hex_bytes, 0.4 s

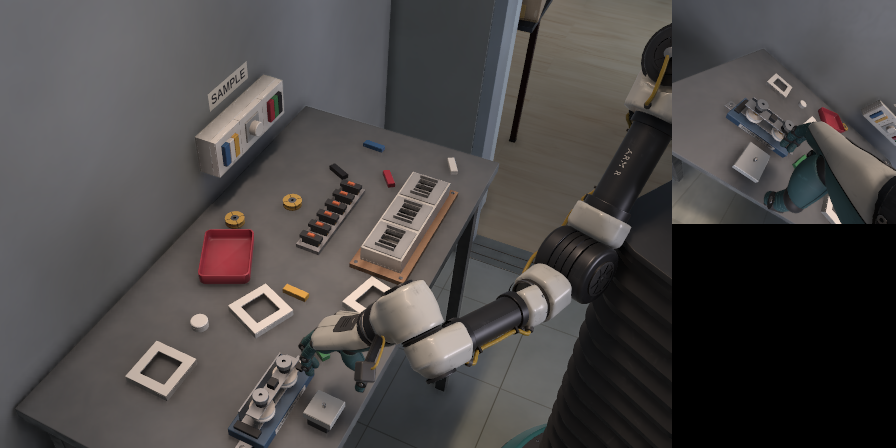R -1 963 687, 0 100 1, -90 0 45, 68, tips 15 5 125, 24 88 125, 7 88 126, -10 40 66, -22 39 60. Base. Camera 1042, 0 68 73, 100 0 0

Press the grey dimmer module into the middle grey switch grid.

9498328B280D80B85E4C0800800800800800800800800800800800800800800800800800800
